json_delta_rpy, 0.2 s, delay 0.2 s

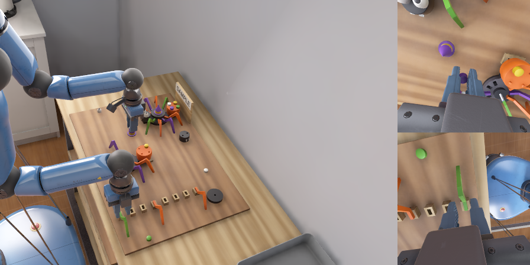R 347 -301 73, 0 0 -100, -100 1 0, 23. L 507 43 88, 0 1 -100, 4 -100 -1, 15. Camera 117 -1018 1119, 40 62 -67, 88 -45 12

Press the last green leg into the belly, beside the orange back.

{"right": {"position": {"x": 0.0, "y": -0.1, "z": 0.0}}, "left": {"position": {"x": -1.3, "y": -42.0, "z": -0.8}, "grip": 0.00}}
